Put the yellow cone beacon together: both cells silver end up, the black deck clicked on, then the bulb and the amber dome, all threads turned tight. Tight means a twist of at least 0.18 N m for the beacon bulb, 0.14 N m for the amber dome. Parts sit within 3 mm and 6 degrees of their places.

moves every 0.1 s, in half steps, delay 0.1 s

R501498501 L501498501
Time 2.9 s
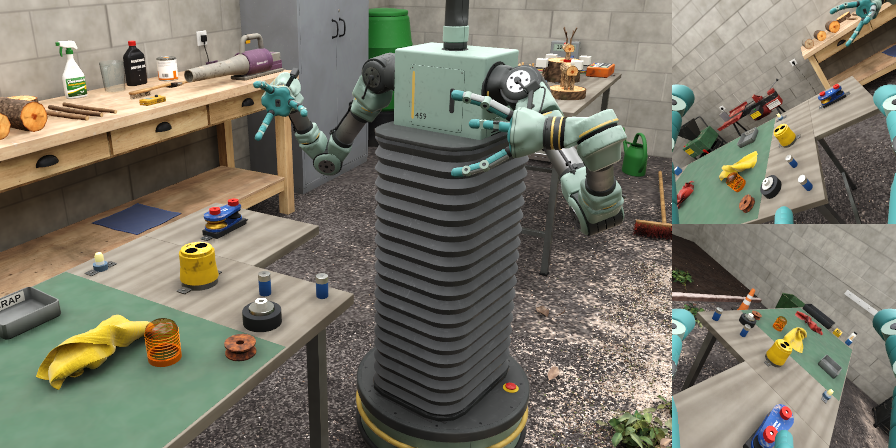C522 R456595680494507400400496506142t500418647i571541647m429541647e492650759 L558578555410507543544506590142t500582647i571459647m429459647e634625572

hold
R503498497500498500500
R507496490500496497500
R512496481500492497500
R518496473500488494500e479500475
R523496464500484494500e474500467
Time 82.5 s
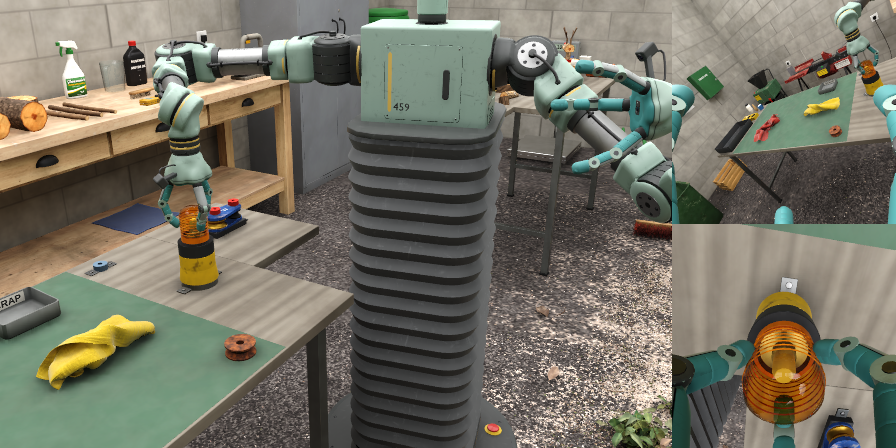C522 R421628573500600500449500586052t500466646i530516646m470517646e406557641 L585555489400507505505506600142t500582647i571459647m429459647e648602534

R500496503499644501500
R500496503501644501500
R500498503501642501500
R501498501500644500500
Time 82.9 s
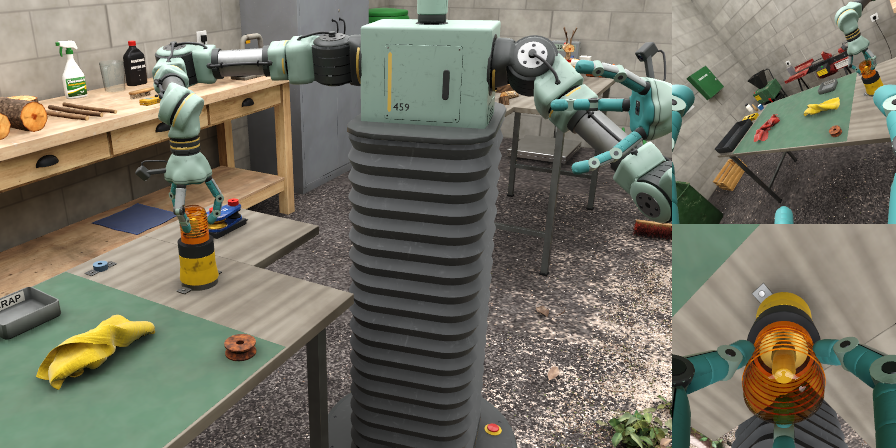C522 R421628573500600500531500595052t500466646i530516646m470517646e406558641 L585555489400507505505506600142t500582647i571459647m429459647e648602534

R501496501500644500500e497498494
R500496503500644500500
R501496501500644500500
R501496501500644500500
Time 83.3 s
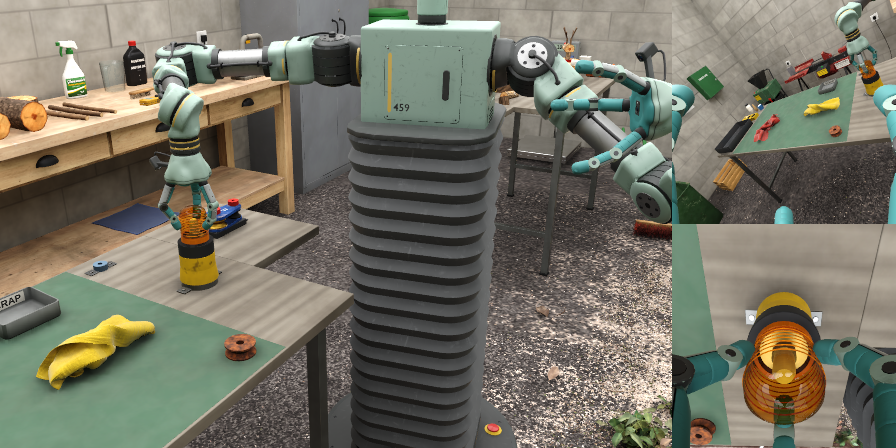C522 R421628573500600500591500541052t500466646i530517646m470517646e406558641 L585555489400507505505506600142t500582647i571459647m429459647e648602534

R501498501501644501500
R500498503500642500500
R501496501500642500500
R500496503500644500500
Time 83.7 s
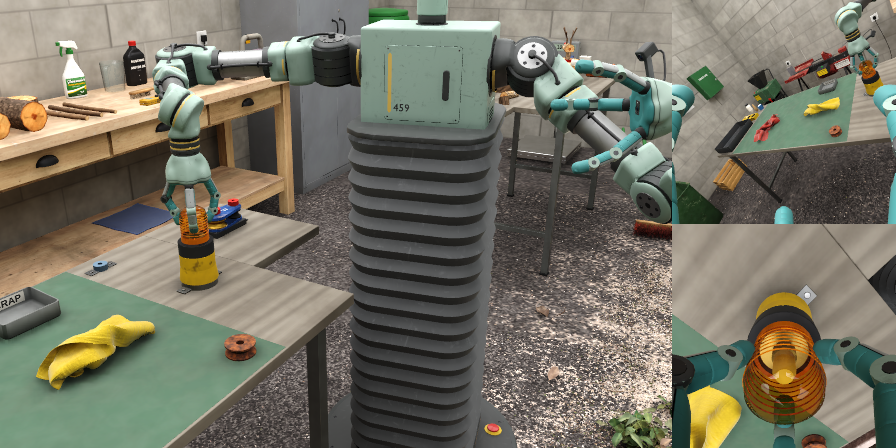C522 R421629573500600500591500459052t500466646i530517646m470518646e406559641 L585555489400507505505506600142t500582647i571459647m429459647e648602534

R501496501500642500500
R501496501500632500500
R501496501500614500500
R501496501500578500500
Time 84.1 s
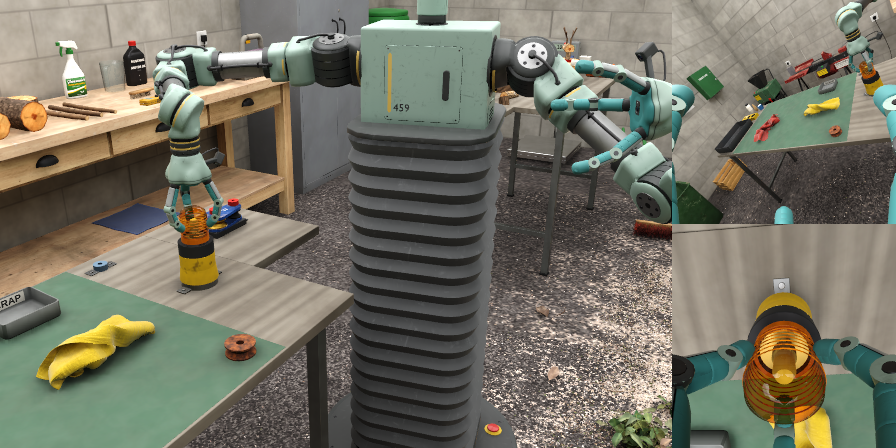C522 R421629573500600500533500406052t500466646i530516646m470517646e406560641 L585555489400507505505506600142t500582647i571459647m429459647e648602534

hold
Rt500511497i486494496
hold
hold
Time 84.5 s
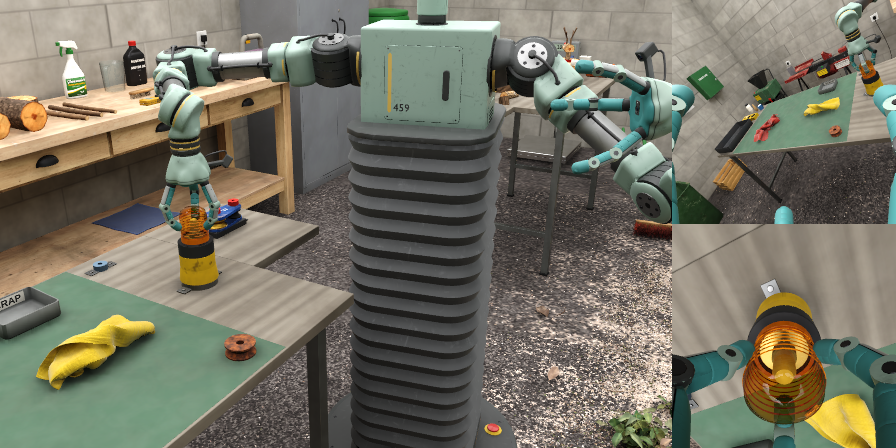C522 R421629573500600500508500400052t500466646i530517646m470517646e406560641 L585555489400507505505506600142t500582647i571459647m429459647e648602534

hold
hold
R500494500e497492494
hold
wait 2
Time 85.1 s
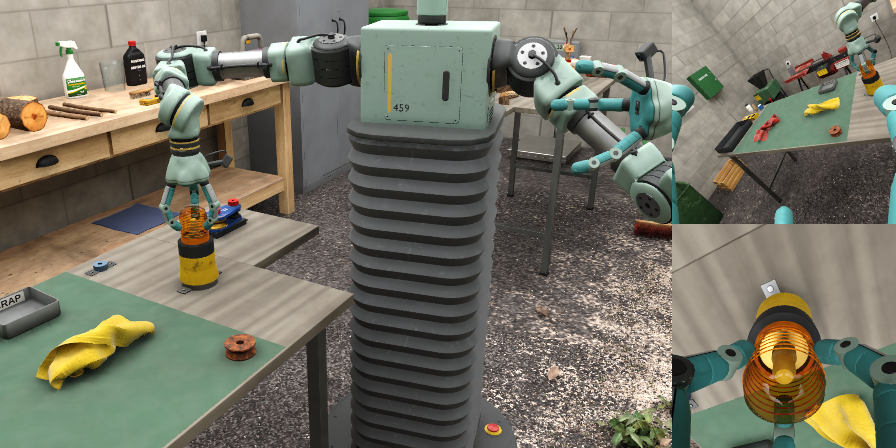C522 R421629573500600500509500400052t500466646i530517646m470517646e406559641 L585555489400507505505506600142t500582647i571459647m429459647e648603534

hold
R500494500500504500500t500508498i489495497m510494497
R500494500500500500500t500503499i496498499m503498499
R500494500500470500500t500499500i501500500m499500500
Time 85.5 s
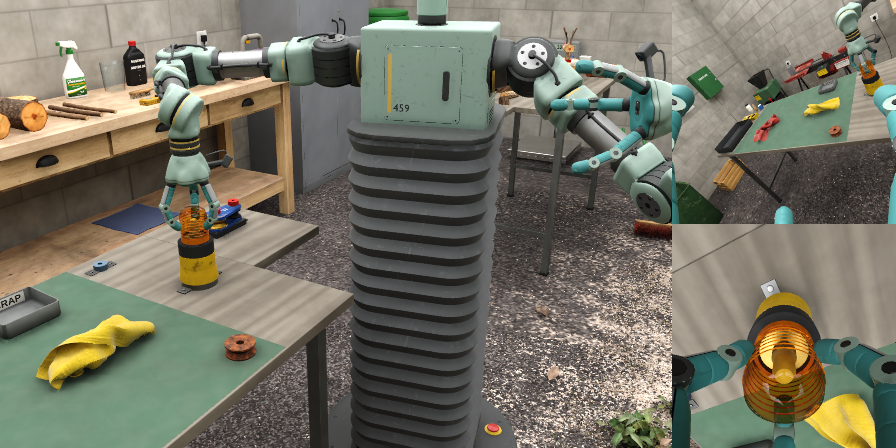C522 R421629573500600500508500400053t500466646i530517646m470517646e406559641 L585555489400507505505506600142t500582647i571459647m429459647e648602534

R501496501499430501500t500498500i501501500m498501500
R501496501499392501500t500497500i502502500m497502500
R502498504500368500500t500497500i503502500m497502500
R500498503500356500500
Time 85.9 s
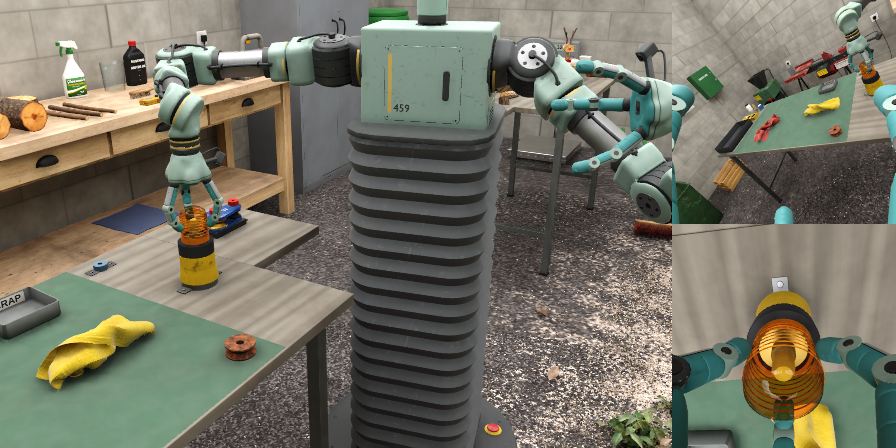C522 R421628572500600499547500412059t500462647i532518647m468519646e406559641 L585555489400507505505506600142t500582647i571459647m429459647e648602534

R500498503500352500500i502501500
R501498501500352500500t500499500i501501500m499501500
R503498503500354500500m499501500
R503498503500364500500t500499500
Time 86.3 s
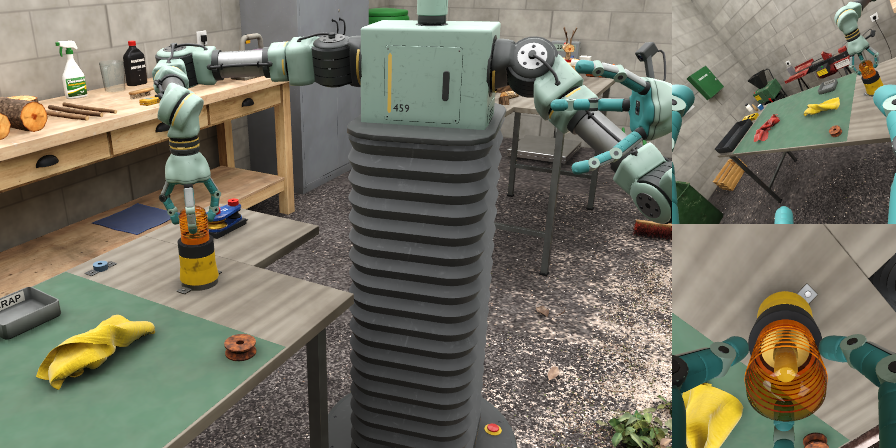C522 R421628572500600500598500478063t500460647i535520647m466520646e406559641 L585555489400507505505506600142t500582647i571459647m429459647e648603534

R501498501500382500500t500504500i496498500m503498500
R500498503500424500500t500505500
R500498503500468500500t500505500i496498500m504498500
R500498503500510500500t500505500i499499500m504498500
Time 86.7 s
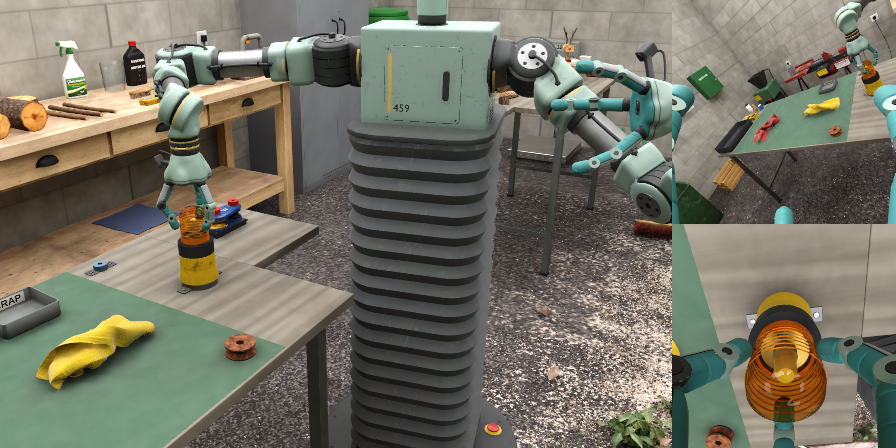C522 R421628572500600500592500540057t500464647i532519647m468518646e406559641 L585555489400507505505506600142t500582647i571459647m429459647e648603534

R501496501500536500500t500505500
R501498501500568500500t500504499i495497499m504497499e498498493
R501498501500594500500t500510496i485492495m512492496
R501498501500612500500t500516494i477487491m519487492
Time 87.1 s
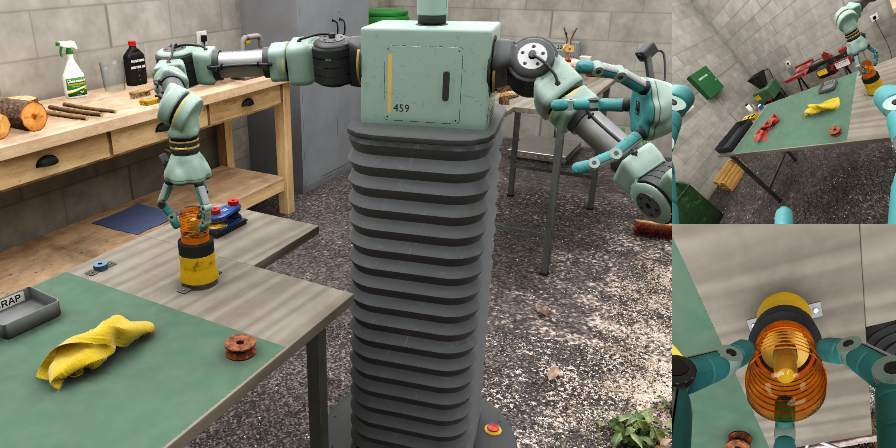C522 R421628572500600500599500517054t500466647i531518647m470518646e406559641 L585555489400507505505506600142t500582647i571459647m429459647e648603534

R501496501500612500500t500518493i476487490m520487491
R501496501500598500500t500517494i477487491
R501496501500580500500m520488492
R501496501499562501500
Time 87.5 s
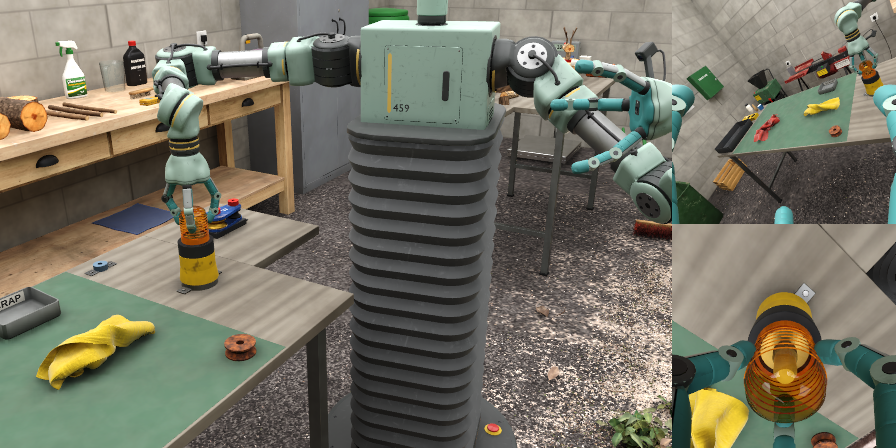C522 R421629573501600500590499456051t500467646i530518646m471517646e406559641 L585555489400507505505506600142t500582647i571459647m429459647e648603534

R501496501499550501500
R501496501500544500500
R501496501500542500500
R501496501500542500500
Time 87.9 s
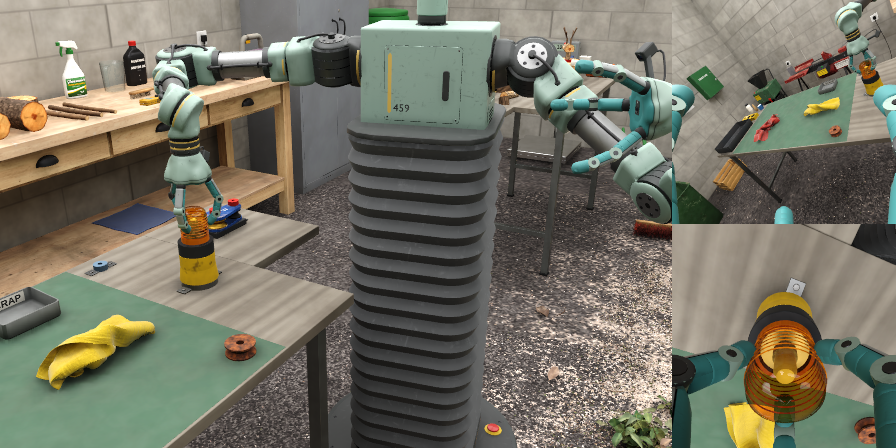C522 R421629573500600500573500431051t500467646i530517646m471517646e406559641 L585555489400507505505506600142t500582647i571459647m429459647e648602534

R501496501500542500500
R501496501500542500500
R501496501500542500500
R503496500500534500500
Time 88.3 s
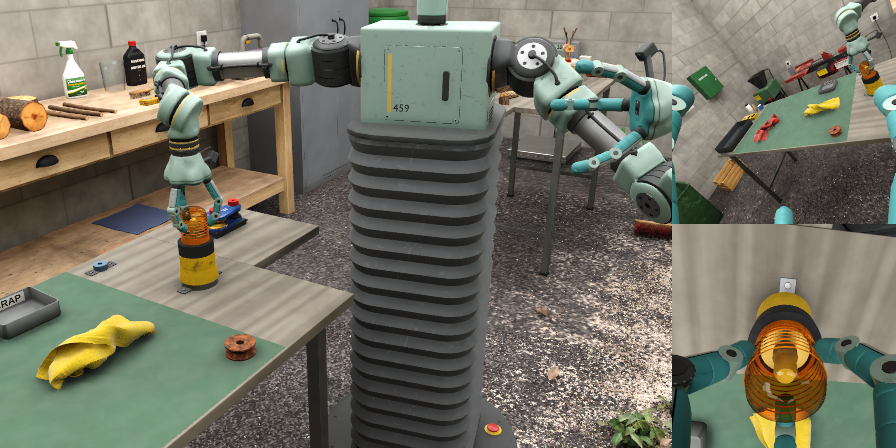C522 R421629573501600500554500416051t500467646i531517646m472518646e406560641 L585555489400507505505506600142t500582647i571459647m429459647e648602534

R501498501500494500500i476490491m518486492
hold
hold
hold
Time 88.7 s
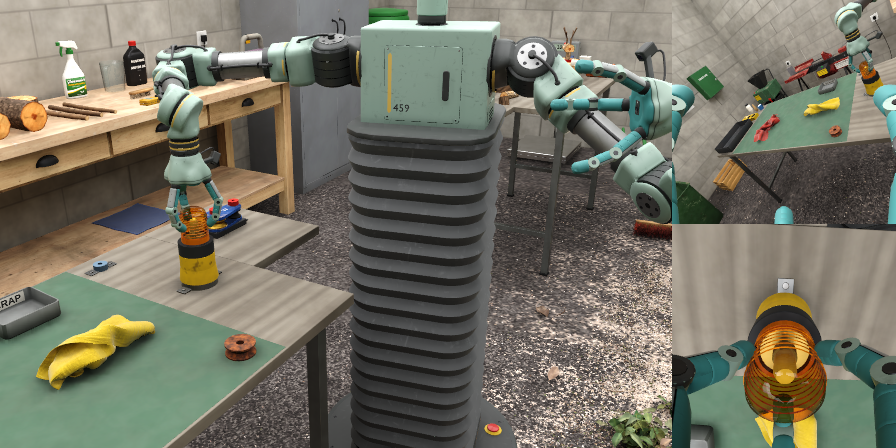C522 R421629573501600500553500415051t500467646i529518646m471516646e406560641 L585555489400507505505506600142t500582647i571459647m429459647e648602534

Ri479487491m521489492
R499496501500504500500
R500496500500526500500
R501496501500544500500
R501498501500540500500
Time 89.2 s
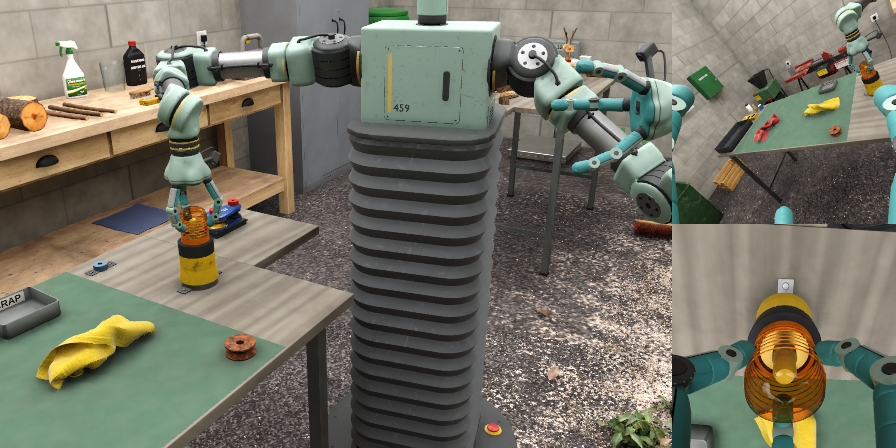C522 R421629573501600500550500413051t500467646i529518646m471516646e406560641 L585555489400507505505506600142t500582647i571459647m429459647e648602534

hold
R501496501500508500500
Ri476490491m518487492
hold
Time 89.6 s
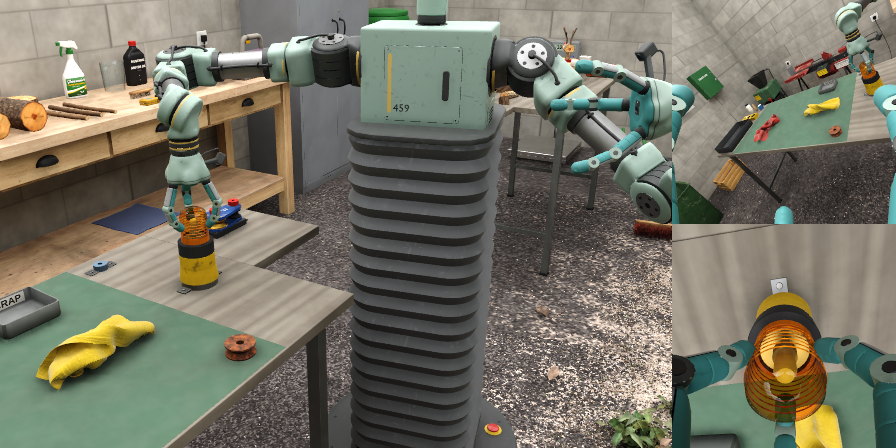C522 R421629573501600500535500406051t500467646i531516646m472517646e406560641 L585555489400507505505506600142t500582647i571459647m429459647e648602534

Rt500512496i483493494m513490495
Rt500504499i495498499m504497499
Rt500499500i501500500m500501500
Rt500498500i502501500m498501500
Rt500497500i502502500m497502500
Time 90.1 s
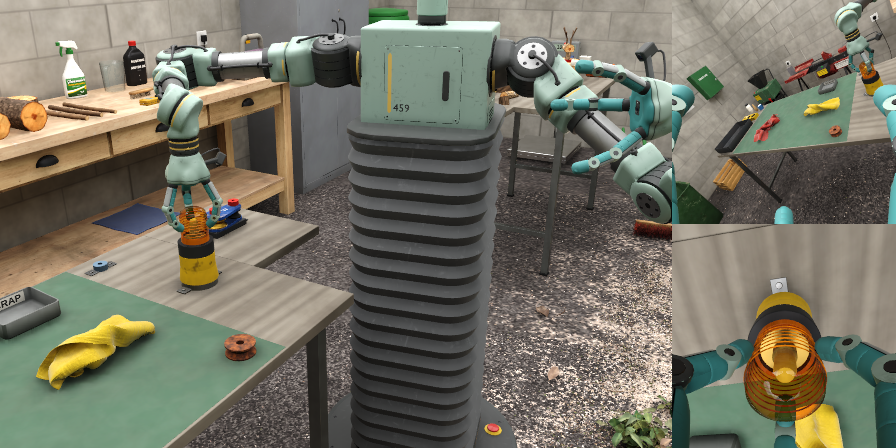C522 R421629573501600500534500406056t500464646i533517647m471518646e406560641 L585555489400507505505506600142t500582647i571459647m429459647e648602534

Rt500496500i503502500m496502500
Rt500495500i503503500m495502500
Ri502502500m496501500
Rm497501500
hold
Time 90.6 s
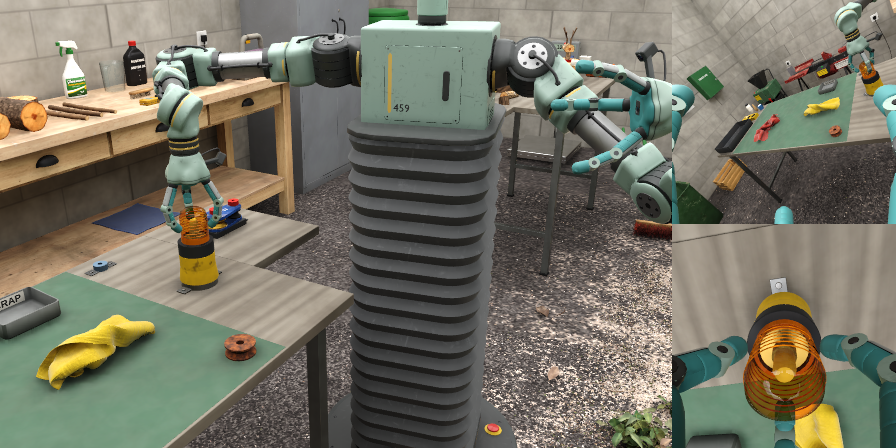C522 R421628572501600500534500406065t500459646i536520647m466520646e406560641 L585555489400507505505506600142t500582647i571459647m429459647e648602534

R501494501t500495500i504503500m495503500
R502478504t500487500i511507500m488506500
R500454506499498501500t500480500i518511500m481510500
R493426513497496506500t500476500i521512500m479512500
R485408524498490511500m485509500
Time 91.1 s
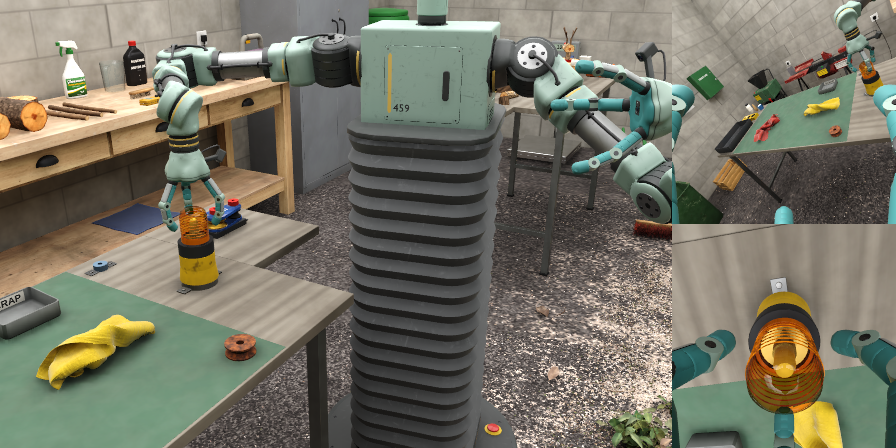C522 R421626573501600500534500406091t500446647i546526647m454526647e406559642 L585555489400507505505506600142t500582647i571459647m429459647e648603534

R473406540495484520500
R465416555495478526500t500498500
R458432562494474530500i501501500
R457444566495472531500
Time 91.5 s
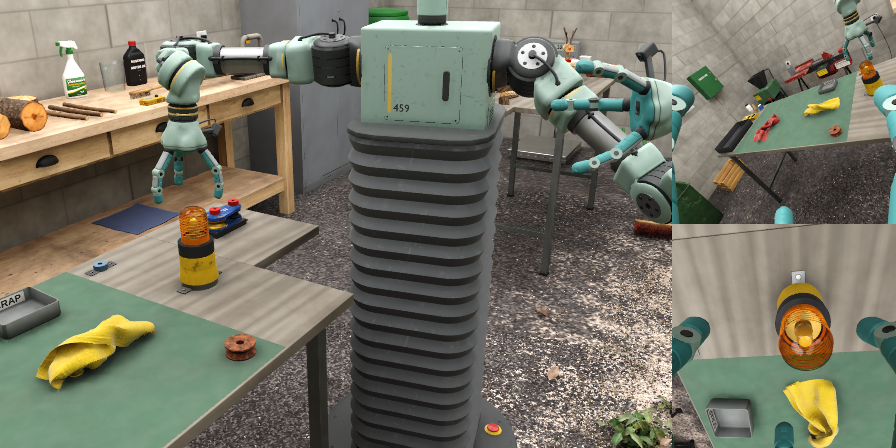C522 R417611578491600497542501409124t500429647i560535647m440535647e408555649 L585555489400507505505506600142t500582647i571459647m429459647e648602534

R457452566497472533500
R455454565497472533500
R458456562497474533500
R461458559498476531500e532494571
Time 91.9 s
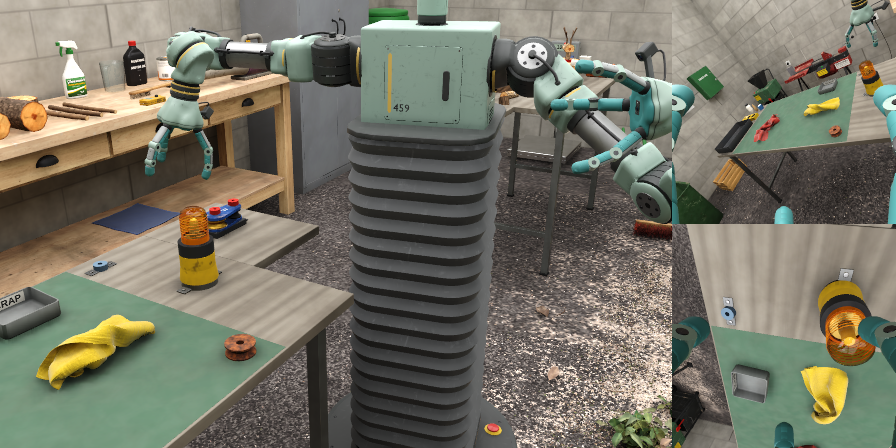C522 R409602589474596491555508417125t500429647i561535647m439535647e412553663 L585555489400507505505506600142t500582647i571459647m429459647e648602534

R469466548501482525500
R477474536501486520500
R486484520
hold
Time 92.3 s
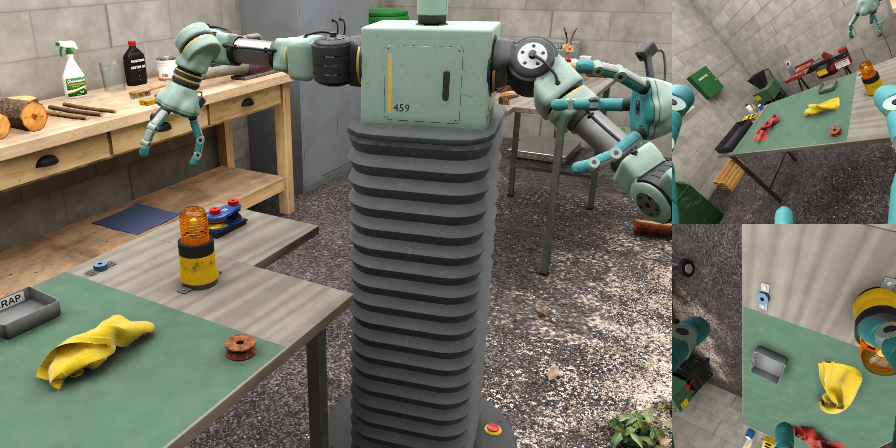C522 R402596597460591487563517424125t500429647i561535647m439535647e417552674 L585555489400507505505506600142t500582647i571459647m429459647e648602534

hold
hold
hold
hold
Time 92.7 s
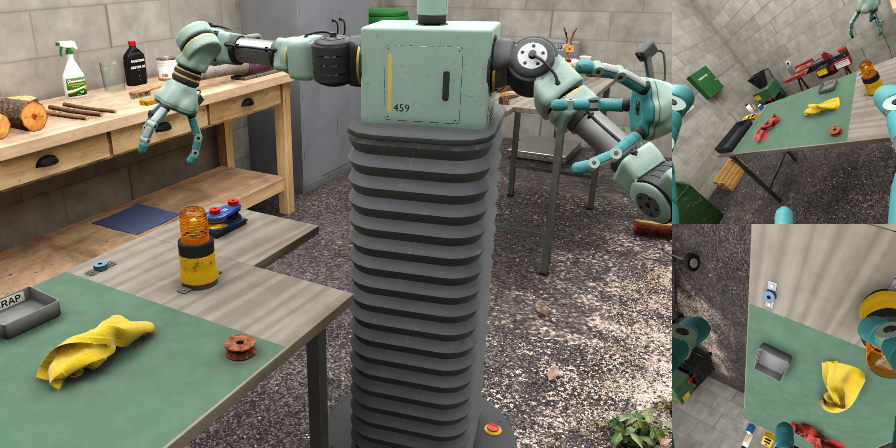C522 R401595598458590486564518425125t500429647i561535647m439535647e418551676 L585555489400507505505506600142t500582647i571459647m429459647e648602534

R502498504
R502500504
hold
R503500503
hold
